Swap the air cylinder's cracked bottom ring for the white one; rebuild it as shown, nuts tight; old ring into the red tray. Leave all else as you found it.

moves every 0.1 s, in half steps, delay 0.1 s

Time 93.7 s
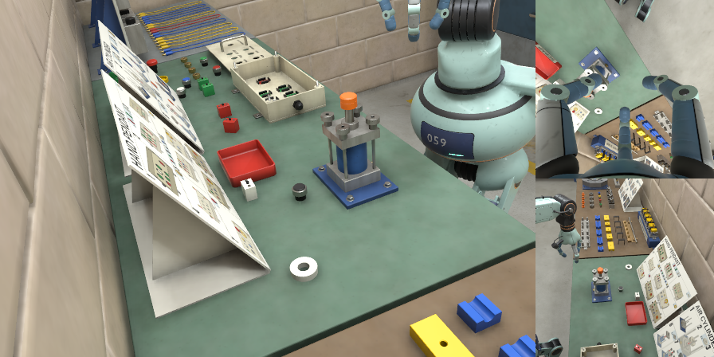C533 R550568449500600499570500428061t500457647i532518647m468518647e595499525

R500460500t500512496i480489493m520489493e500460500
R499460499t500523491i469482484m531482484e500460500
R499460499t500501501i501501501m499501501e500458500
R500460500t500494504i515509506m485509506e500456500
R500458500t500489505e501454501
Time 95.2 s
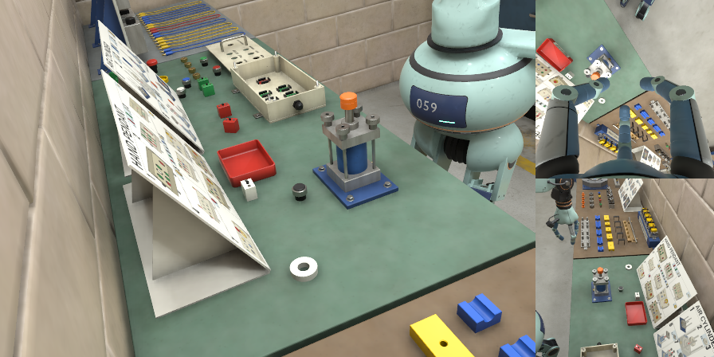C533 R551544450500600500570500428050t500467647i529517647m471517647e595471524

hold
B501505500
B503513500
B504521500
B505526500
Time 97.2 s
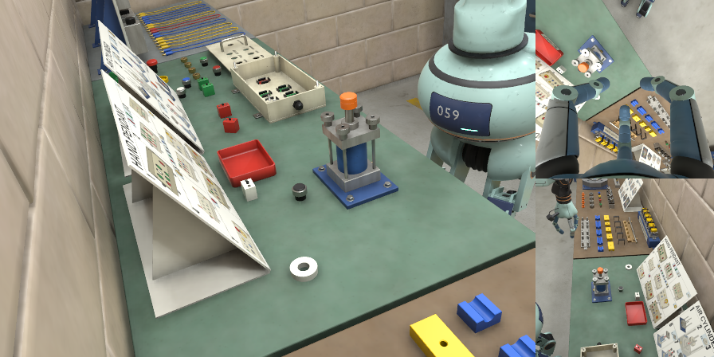C533 R555547437500600500567500426050t500467647i529517647m472517647e602471509

R425560508500520500500t500511497i487492495m513492495
R425564508501518501500t500499501i502501501m498501501
R428566508500518503500
R430568508499518501500
R436572508500518500500
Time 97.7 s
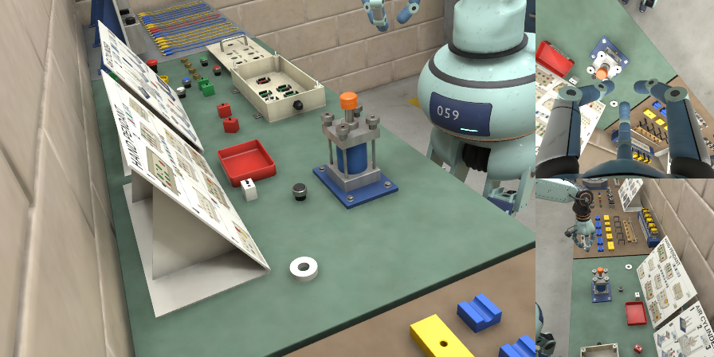C533 R535563439500600500554500416036t500473646i522513645m478513645e592473498

R445572505501516501500
R462564503500512503500
R482546501500506503500
R496524501
hold
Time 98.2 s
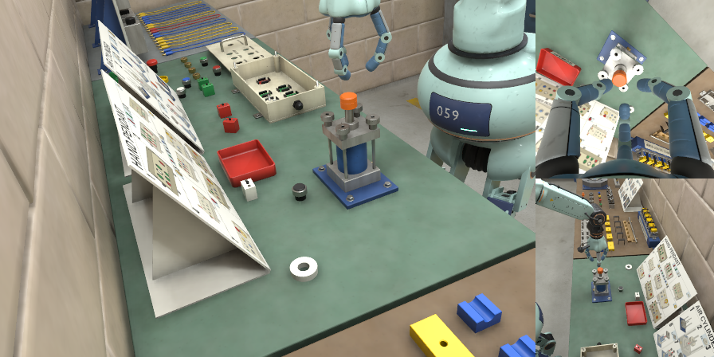C533 R522580441500600500543500410041t500472647i525514646m475514646e581477490

hold
hold
R490510501
R480524502499502499500
R484542501
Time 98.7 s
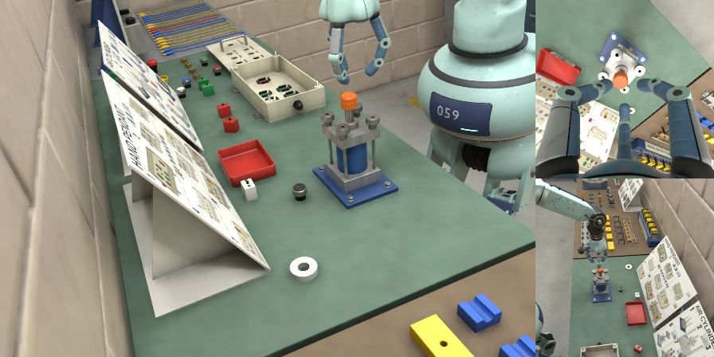C533 R521582441500600500543500410041t500472647i525514646m475514646e580478489

R494554500499500501500
R500550500
R503536500
R501518501
hold
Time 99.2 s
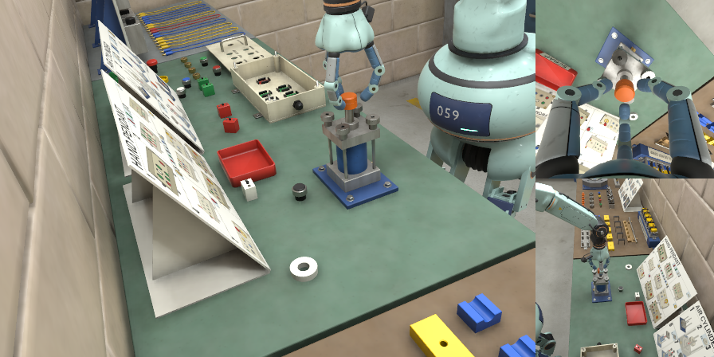C533 R519594441500600499542499409041t500472647i525514646m475514646e575481486

R500500500
Rt500505500i496498500m504498500
hold
Rt500505500i496498500m504498500
Rt500505500i496498500m504498500
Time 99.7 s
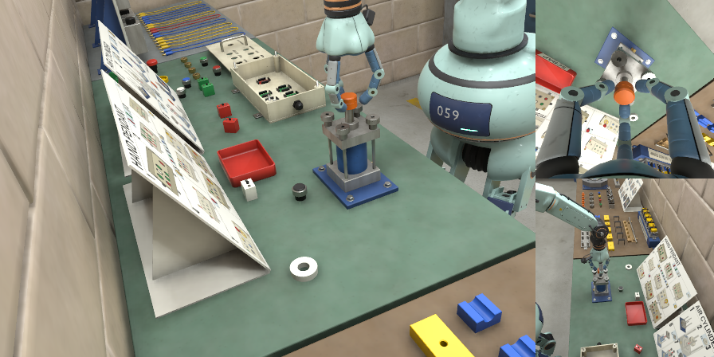C533 R519595441500600499542499409034t500476647i522513646m478513646e575481486

Rt500505500i496498500m504498500
Rt500503500i496498500m504498500
Rt500499500i499499500m504498500
Rt500508497i491495496m508495496
Rt500523488i475485484m525486484
Rt500534478i462478468m537479468
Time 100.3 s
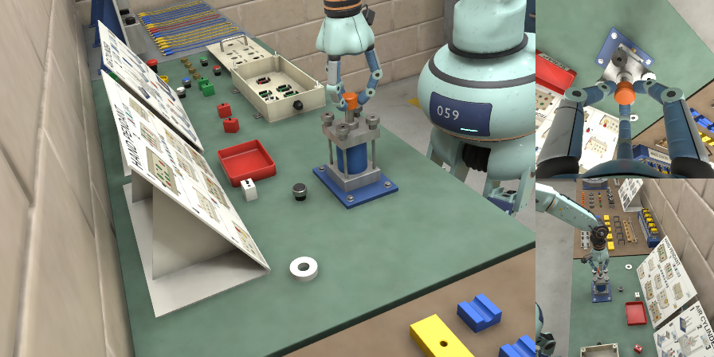C533 R519595441500600499542499409026t500478647i519511647m482510647e575481486

Rt500536475i460477463m539477464
Ri461477464
Rt500534477i461476464m538477465
hold
hold
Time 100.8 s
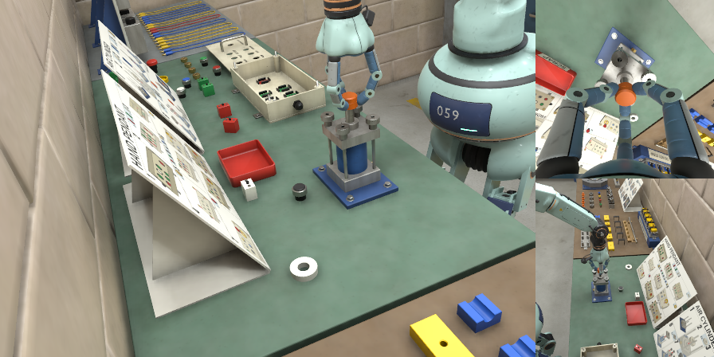C533 R519595441500600499542500409022t500482645i517511645m484510645e574481485

hold
R500482500
R500468500
R500464500
R500464500
R500468500
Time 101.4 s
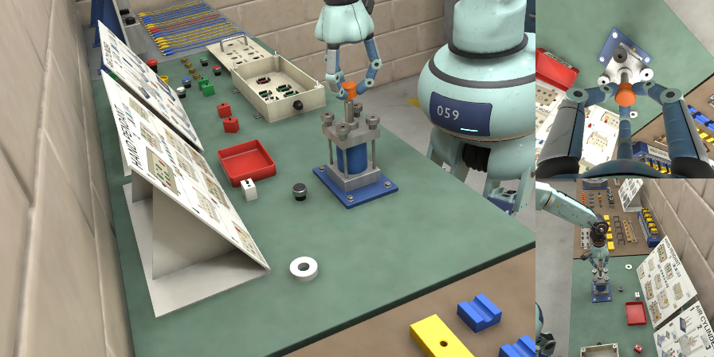C533 R519589441500600499542499409022t500482645i517511645m483510645e577480487

R500474500
R500484500
R500494500
hold
hold
R522510482t500529482i466479472m534480472
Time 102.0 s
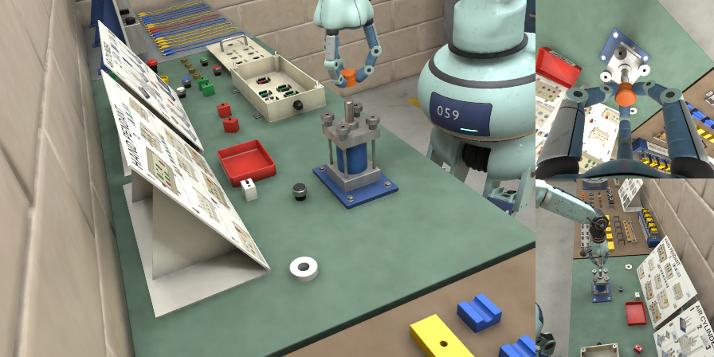C533 R519584441500600499542499409022t500482645i517511645m483510645e579478489

R543524464t500524487i471482480m529483480
R561536448t500521489i475484483m525485483
R571546441t500518491i478486486m522487486
R572558440t500517492i480487488m520488488
R570566443t500516492i482488489m519489489
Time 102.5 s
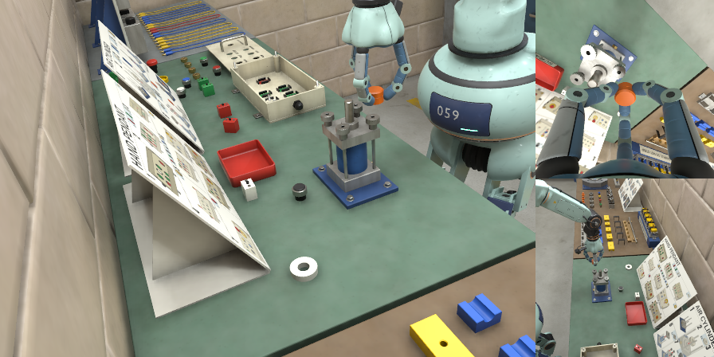C533 R532591431500600500542500409023t500481646i517511646m483510645e580479484

R562572447t500515493i483489490m518490490
R557578452i484489491m517491491
R549586459t500514493i484490491
R541592467t500514494m516491492
R528592477i485490492
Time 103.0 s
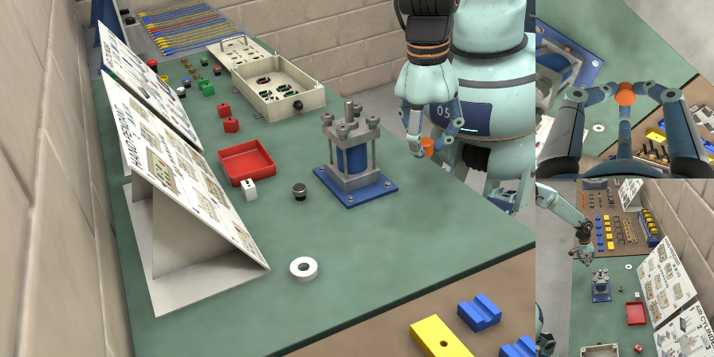C533 R548612417500600500542500409023t500481646i517511646m483510646e578487469

R519590485
R510576493t500513494m515491492
R504558499
R500534500
R500516500t500510496i489493495m512493495
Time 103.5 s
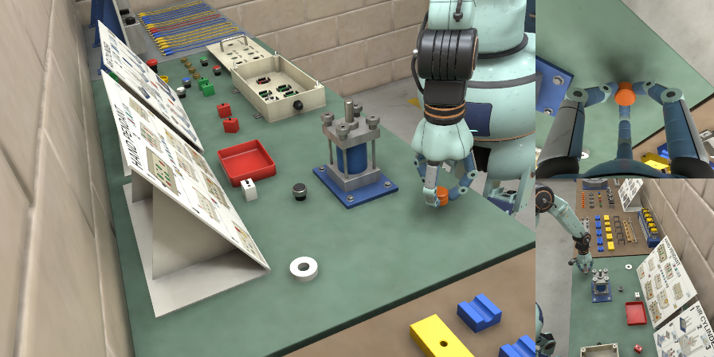C533 R553634413500600500542500409024t500481646i517511646m483510646e574498455

Rt500503499i496497499m504498499
Rt500499500i501500500m499501500
Rt500497500i503501500m498501500
Rt500495499i504502499m496502499
Rt500492500i507504500m493504500
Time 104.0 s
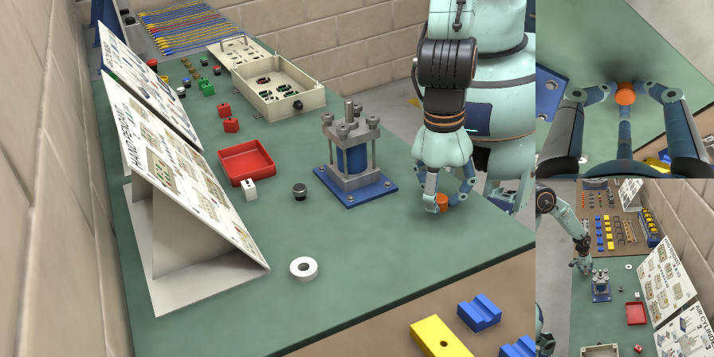C533 R553636413500600499542499409028t500478647i519512646m481511646e573499454

Ri505503500m495503500
hold
Rt500499500i501500500
R500496500
R500494500
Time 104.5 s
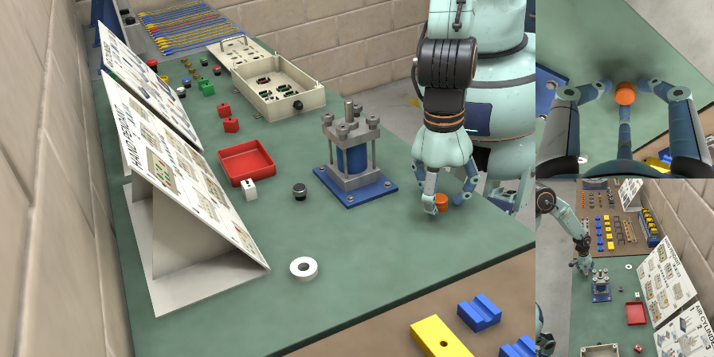C533 R553636413500600499542499409042t500471647i525515646m475514646e573499454

hold
hold
hold
R500482500
R500464500t500494500i506503500m494504500
R499456501t500482500i516509500m484509500
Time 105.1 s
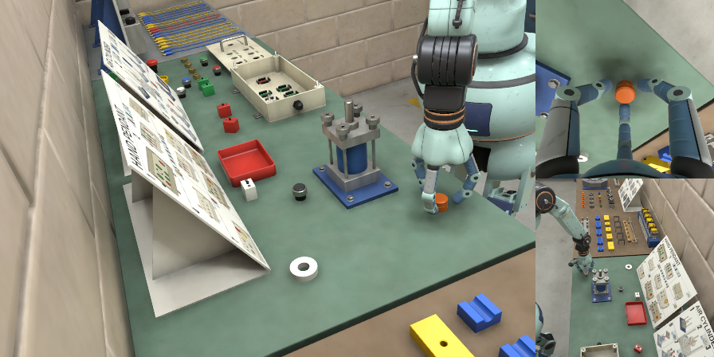C533 R553634413500600499542499409042t500471647i525515646m475514646e574498455

R499456501t500471500i525515500m474515500
R497458500t500467500i529517500m470517500
R496456498
R494456500
R493458501
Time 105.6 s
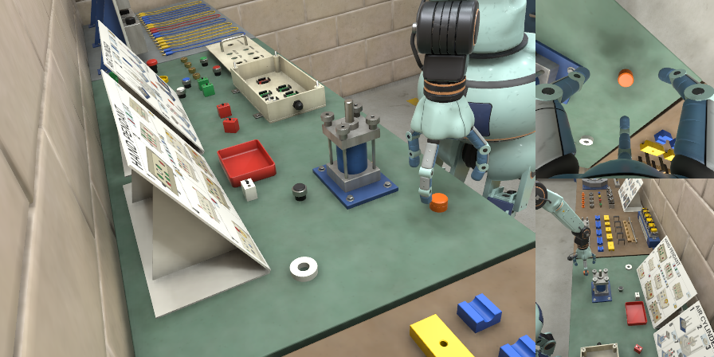C533 R552622413500600499542499409113t500435647i555532647m444532647e577491462

R490458501i502501500
R489458502
R486458502
R484460501
R482462501
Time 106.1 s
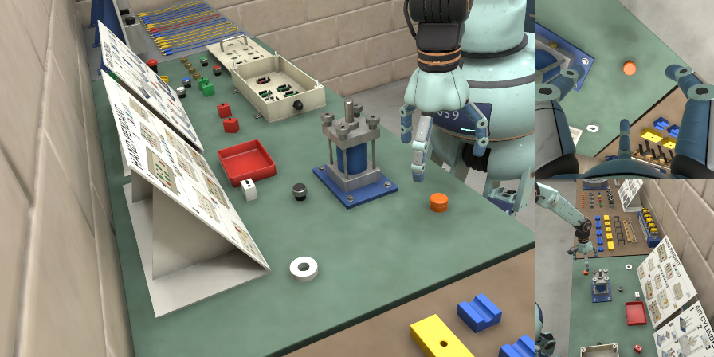C533 R549610414500600499542499409122t500432647i560535647m440534647e579486469

R480464502
R476464504
R473466503
R470470503
R467472503
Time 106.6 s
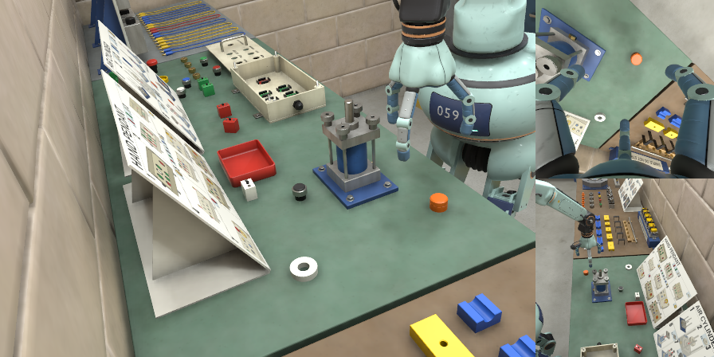C533 R544601414500600499542499409122t500432647i560535647m440534647e580484473

R466474502
R463478505500502500500
R460482504
R459486506
R459490506
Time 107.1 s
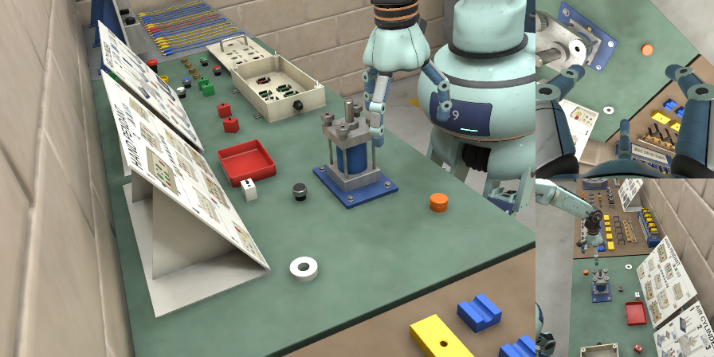C533 R534594416500600499541499409122t500432647i560535647m440534647e577484475

R457494504
R457500504
R457504504
R459508503
R463514505
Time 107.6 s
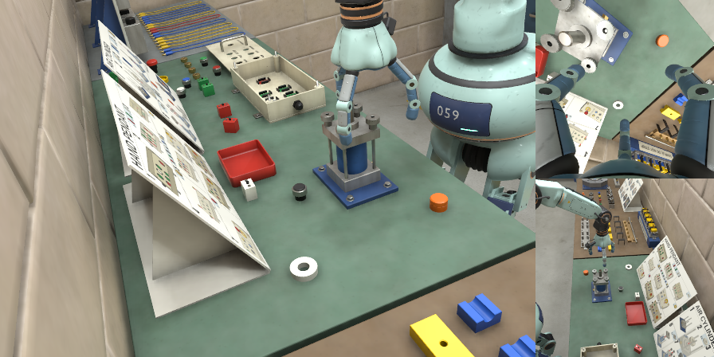C533 R522592417500600499541499409122t500432647i560535647m440534647e572486474

R477510502
hold
hold
R500502500
R496516501
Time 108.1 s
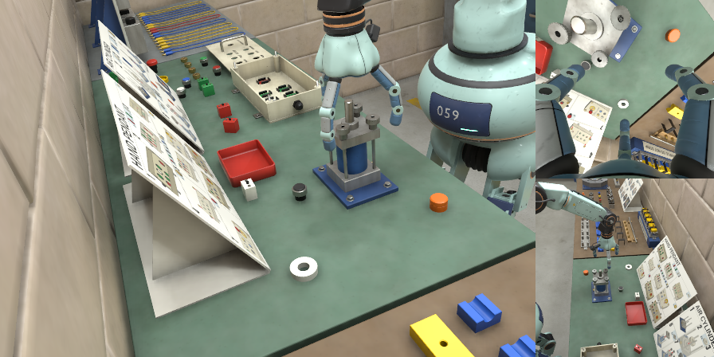C533 R517594418500600499541499409122t500432647i560535647m440534647e569488473

R490532501
R493538501
R497536500
R500522500
hold
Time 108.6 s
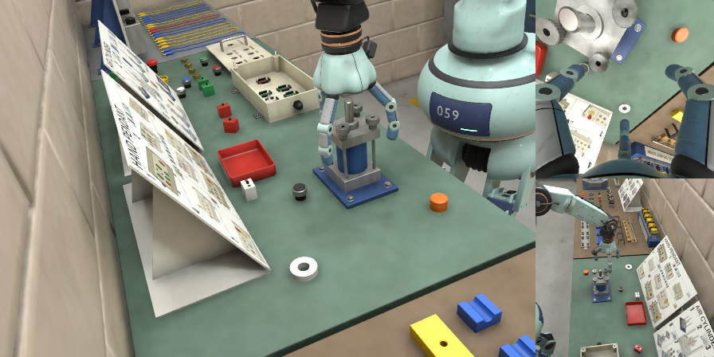C533 R516602418500600499541499409122t500432647i560535647m440534647e566491471

hold
hold
R512500486
R523500475
R522500474
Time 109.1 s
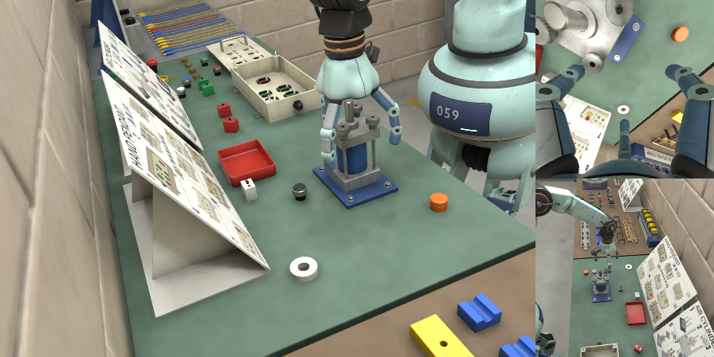C533 R517603416500600499541499409122t500431647i560535647m440534647e566492470

R518500481501500499500
R522500488
R526498492t500505501
R530500502
R529500511t500502500
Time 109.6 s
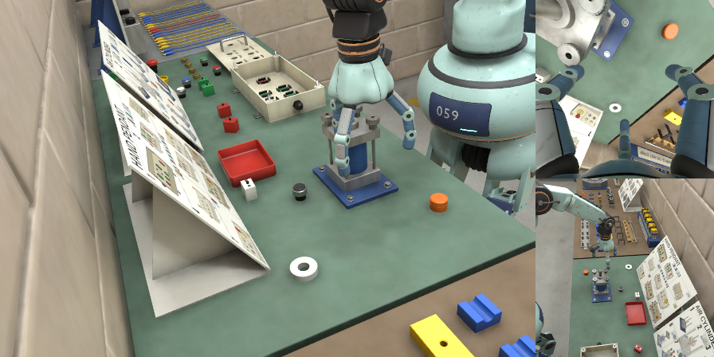C533 R522602411500600500544500410121t500433647i560535647m440534647e568492468

R522500518
R512500519t500497499
R504500521500502500500t500496499
R499500525t500493499
R494500525t500491499
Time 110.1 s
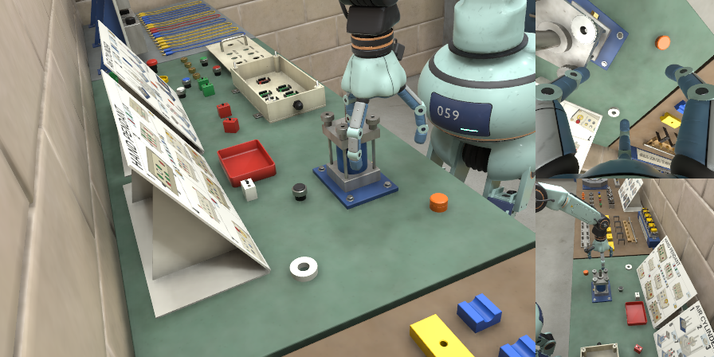C533 R526603415500600500542500409117t500439647i560535647m440534647e571489470

R485500522t500489499
R477500516t500489499
R473500509t500490499
R473500501t500495499
R478500494t500501500
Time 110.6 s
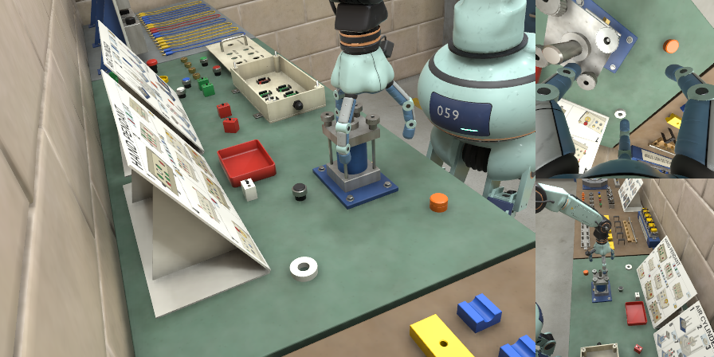C533 R522603420500600500541500409125t500426646i560535647m440534647e570489472

R483500488t500504500
R488500484t500505501
R492500480
R499500476t500504501
R508500476t500506501
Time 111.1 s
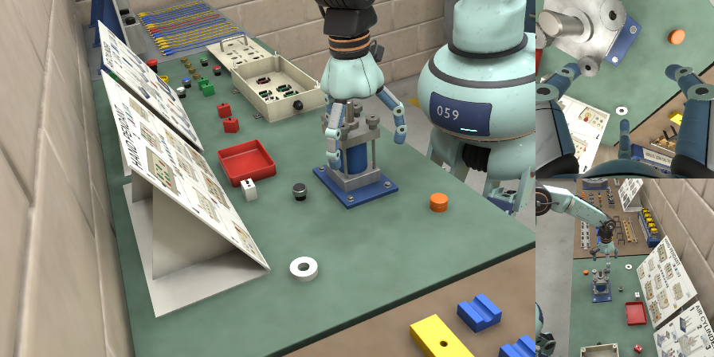C533 R518602416500600500541500409124t500427646i560535647m440534647e567491470

R515500481
R520500486t500508501
R526500492t500508501
R528500501
R528502506
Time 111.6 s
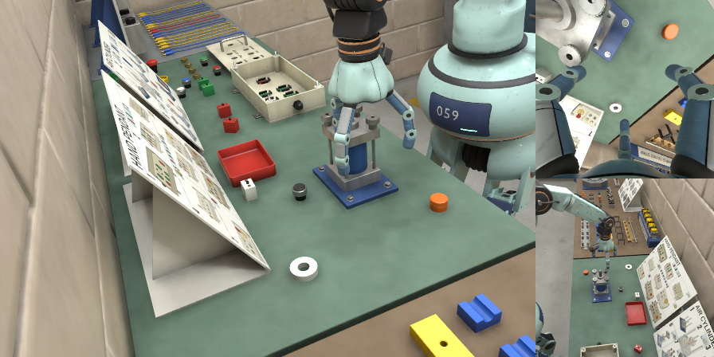C533 R522602412500600500543500410119t500435647i560535647m440534647e568492468

R514500506t500499500
Rt500498500
R500500500t500497500
Rt500496500
R501500501t500495499
R505500509t500495499
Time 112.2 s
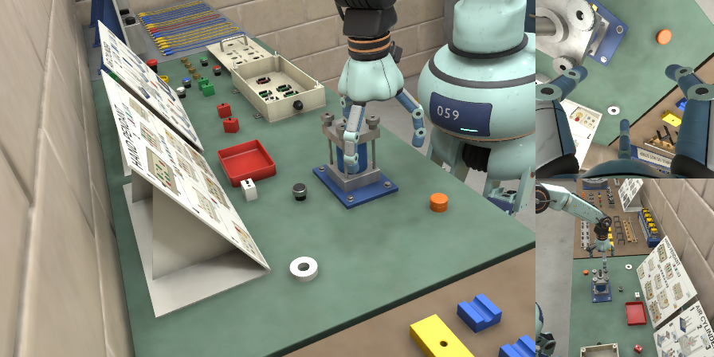C533 R525602412500600500542500409119t500435647i560535647m440534647e570491468

R509502516t500494499
R508502523t500493499
R501502527t500491499
R492502527t500489498
R484500524t500489498
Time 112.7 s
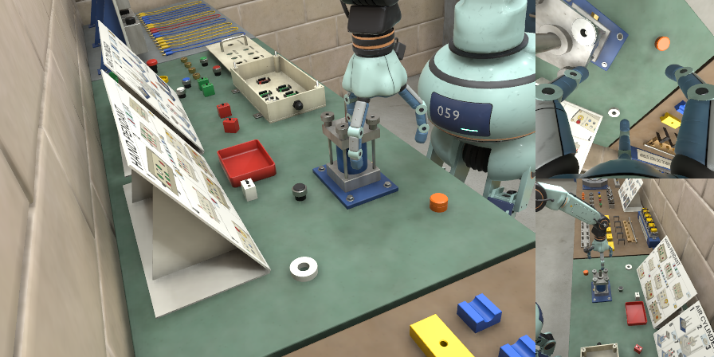C533 R527602416500600500541500409118t500436647i560535647m440534647e571489471

R478500518t500490498
R476500509t500493498
R477502502t500499500
R479500495t500505501
R482500490t500506501
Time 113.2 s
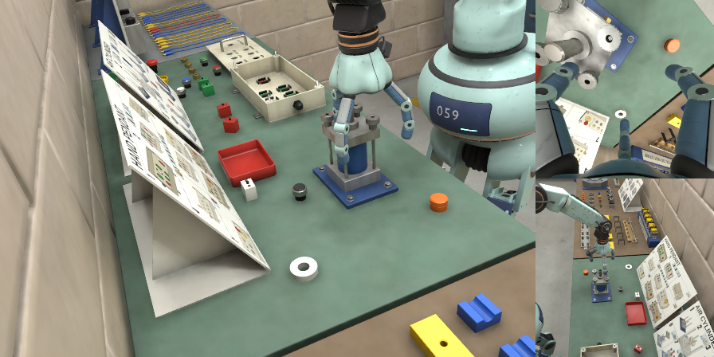C533 R521603420500600500541500409126t500425645i560535647m440534647e569489472

R486500485t500505501
R492500480
R499500476t500504501
R506500478
R512500478t500506501
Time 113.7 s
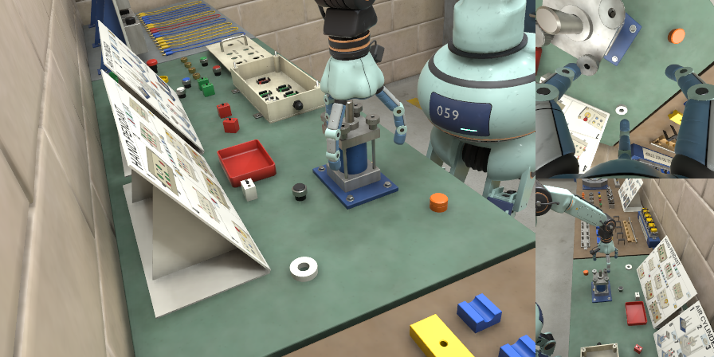C533 R518603416500600500542500409124t500428646i560535647m440534647e567491469

R519500482t500507501
R526500489t500508501
R528500498t500506501
R528500506
R521500513t500499500
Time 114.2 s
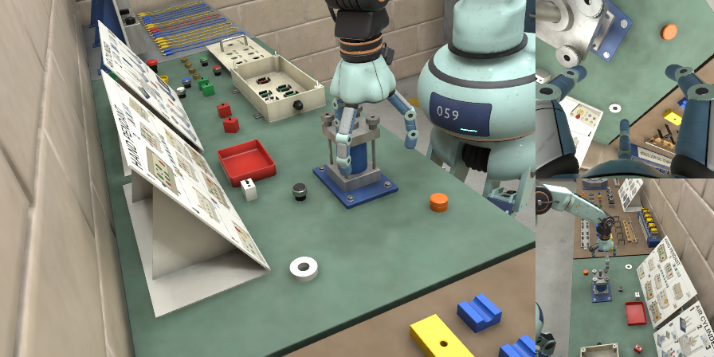C533 R522602412500600500543500410119t500435647i560535647m440534647e569492468

R515500516t500497500
R508500520t500495499
R502500523t500493499
R496500525t500491499
R488500525t500488498
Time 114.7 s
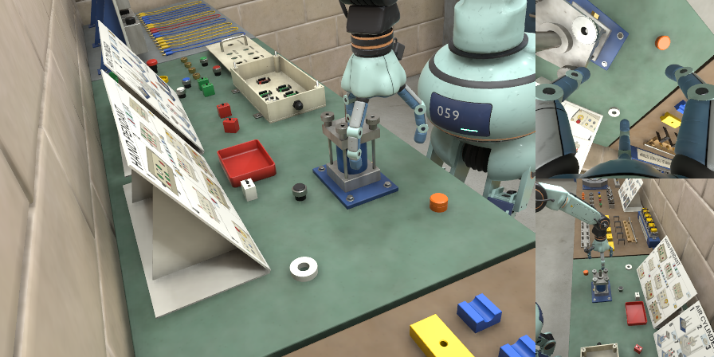C533 R526602416500600500542500409117t500439647i560535647m440534647e571489470

R480500519t500488498
R474500511t500488498
R474500502
R477502497t500499500
R482500490t500505501
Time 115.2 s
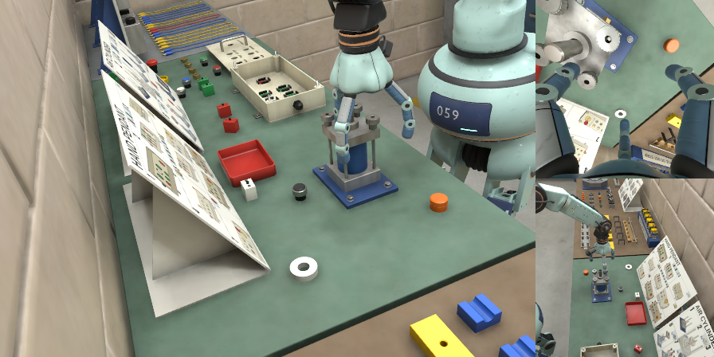C533 R522602420500600500541500409126t500425646i560535647m440534647e569489472

R486500485t500506501
R491500481
R495500477t500504501
R503500477t500505501
R511500479t500506501
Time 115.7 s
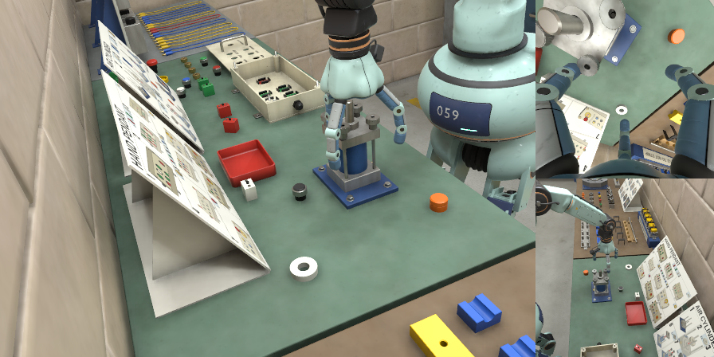C533 R518602416500600500542500409125t500427646i560535647m440534647e567491469

R517500484t500507501
R524500488t500508501
R527500497
R530502505
R524500513
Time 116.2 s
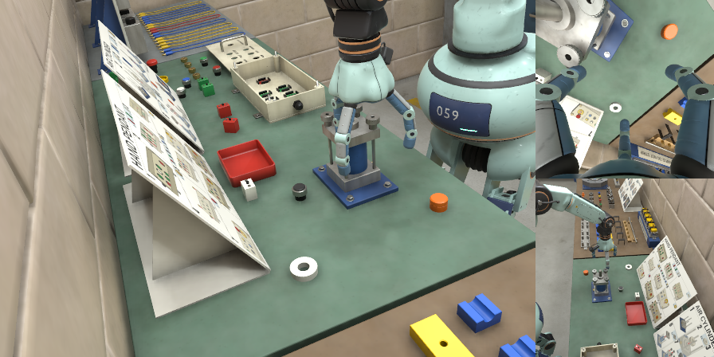C533 R522602412500600500543500410119t500435647i560535647m440534647e568492468

R515500516t500499500
R509500519t500497500
R504500521t500495499
R498500524t500492499
R489500524t500490499
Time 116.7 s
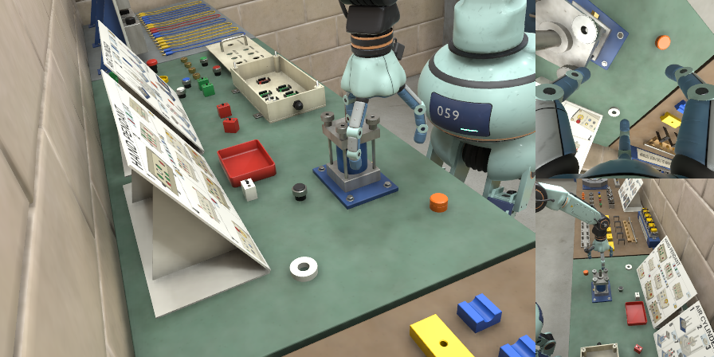C533 R526602415500600500542500409116t500439648i560535647m440534647e571489470

R481500521t500488498
R476500515t500487498
R472500505t500489498
R475500496
R480500491t500502500
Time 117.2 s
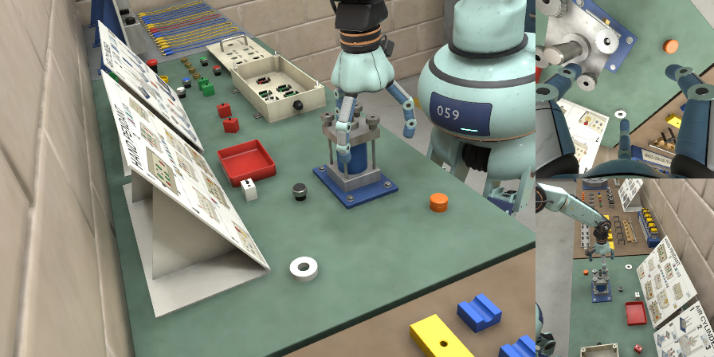C533 R522602420500600500541499409125t500427646i560535647m440534647e569489472

R485500487t500505501
R491500481t500505501
R495500477t500504501
R502500476t500504501
R509500478t500506501
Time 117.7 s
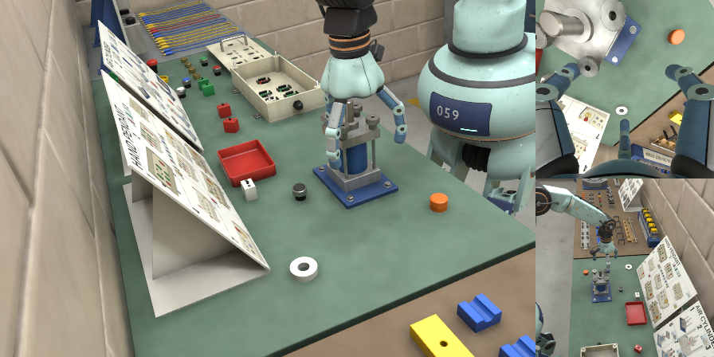C533 R518602416500600500541500409125t500427646i560535647m440534647e567491470

R516500482t500507501
R523500487t500508501
R527500494t500507501
R530500502
R525502512
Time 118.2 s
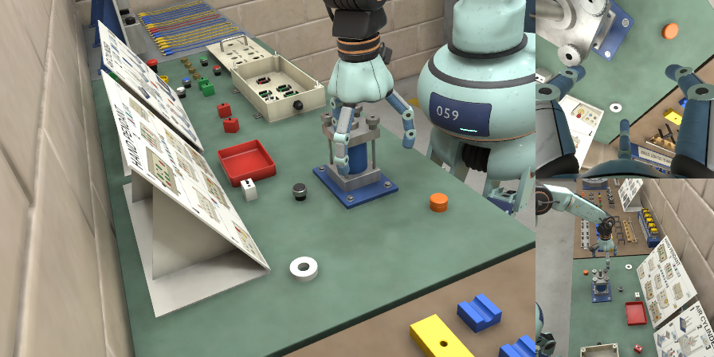C533 R521602411500600500543500410120t500434647i560535647m440534647e568492468

R518500516t500498500
R509500519t500495500
R505500523t500494499
R499500525t500492499
R491500525t500489498
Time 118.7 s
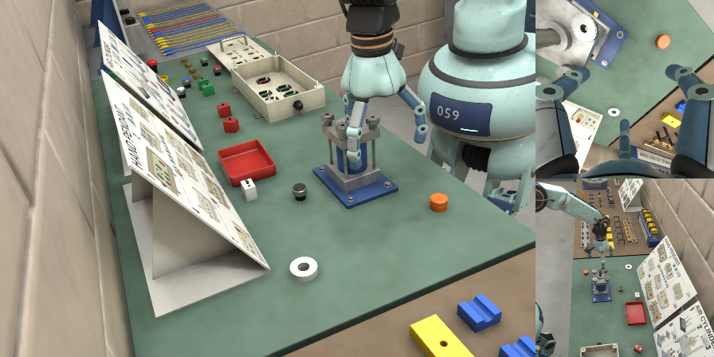C533 R526602415500600500542500409117t500438648i560535647m440534647e571489470

R481500521t500488498
R478500515t500491498
R477502505
R480502499t500502501
R482500492t500504501
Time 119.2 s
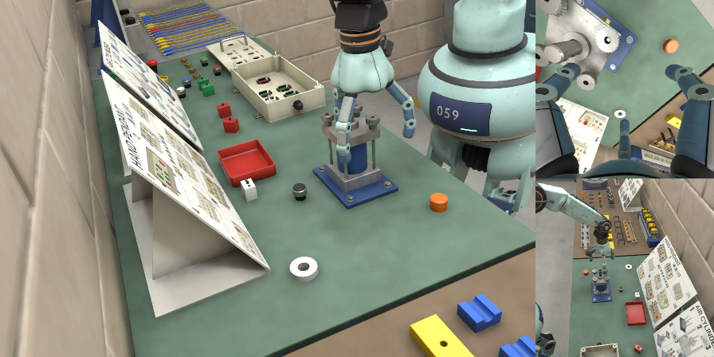C533 R522602420500600500541500409125t500426645i560535647m440534647e569489472

R483498488t500504501
R489500483t500503500
R494500479t500503501
R501500477t500503501
R509500478t500504501
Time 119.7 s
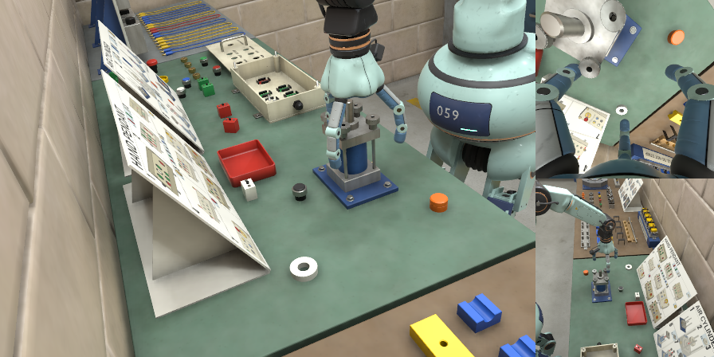C533 R518602416500600500542500409123t500429646i560535647m440534647e567491470

R516502482
R519502488
R521502494t500503500
R524500499
R516500502
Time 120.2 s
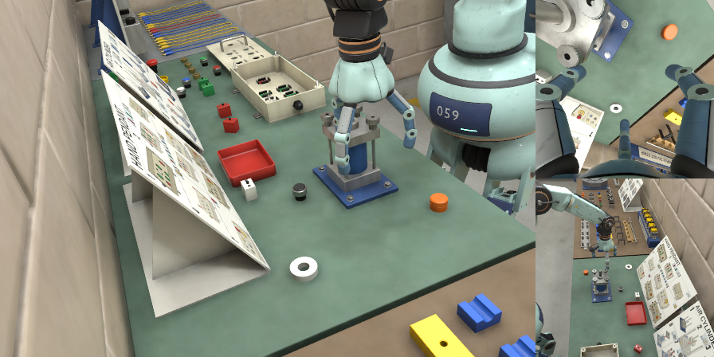C533 R522602412500600500542500409120t500434647i560535647m440534647e568492468

Rt500498500
hold
Rt500497500
hold
hold
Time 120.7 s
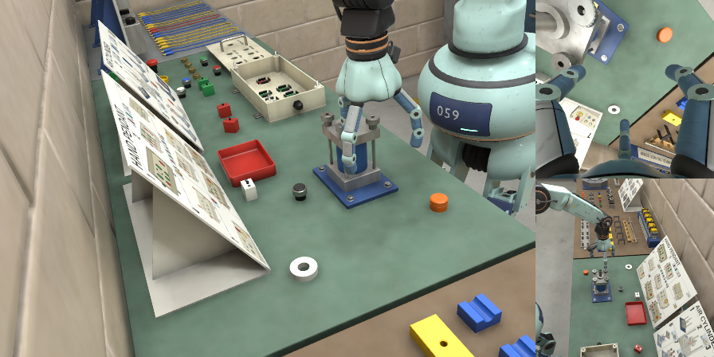C533 R524602412500600500542500409121t500433647i560535647m440534647e569491468

hold
R507502499500514500500t500497499
R514502495500528500500
R516500496500534500500
R514500500500536500500t500501500
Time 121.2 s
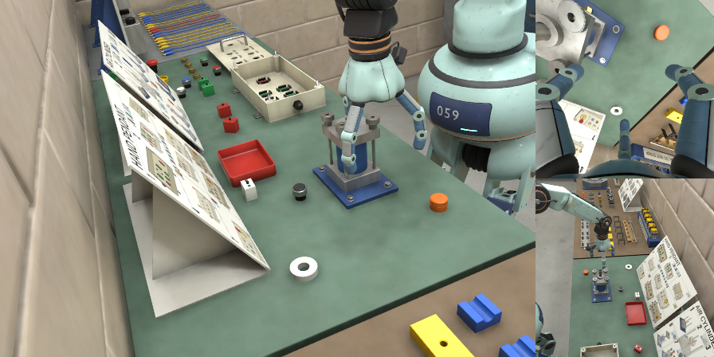C533 R525602411500600500532500405123t500430646i560535647m440534647e570491468

R513500507500536500500
R511500514500534500500
R508502520500534500500
R508502523500532500500
R511500520500520500500
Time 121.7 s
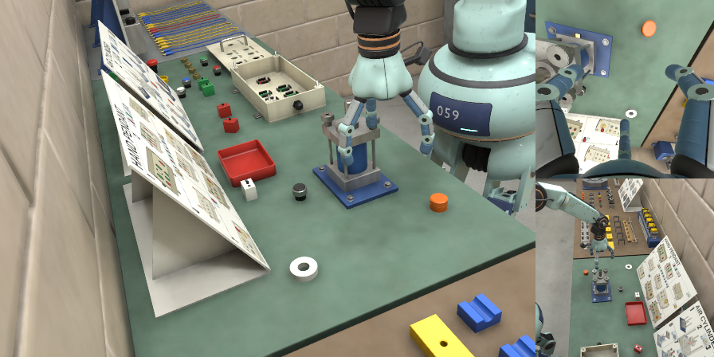C533 R528603414500600500500500400122t500431646i560535647m440534647e572489470

R515500519
R515502522t500494500
R509502524t500491499
R501502527t500490499
R491500525t500490498
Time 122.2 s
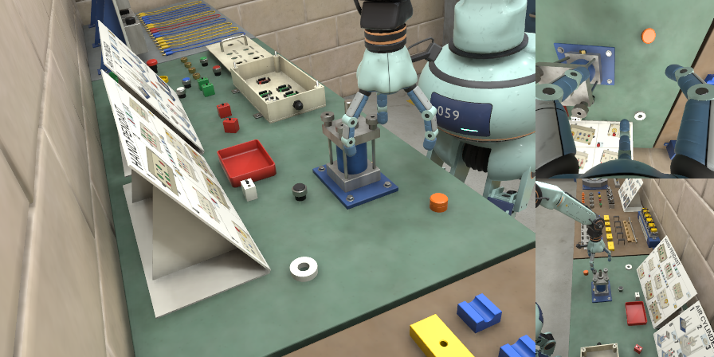C533 R532603419500600500490500401118t500437648i560535647m440534647e574486473

R484500521500498500500t500490498
R478500515t500494499
R477500508t500499500
R479500501t500504501
R480500494t500505501
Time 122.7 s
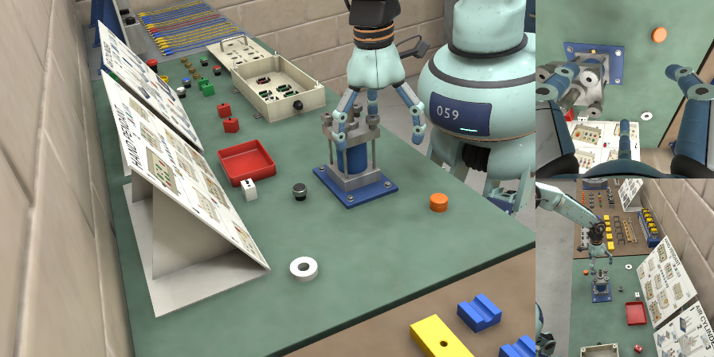C533 R528603424500600500490500401126t500425646i560535647m440534647e573486475

R483500488t500504501
R488500481t500504500
R492500477
R499500476t500506501
R506500475t500508501
